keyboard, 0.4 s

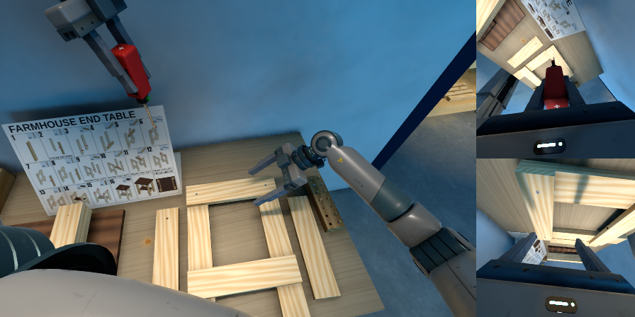R 56 655 380, -70 70 -9, 10 -3 -99, 105. L -222 306 445, 30 95 -10, 32 0 95, 42. Base. Head 19 53. Camera 801, 0 80 60, 100 0 0

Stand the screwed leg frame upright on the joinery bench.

R> a60 f30 w25 q1 j6 L> a5 r4 x10
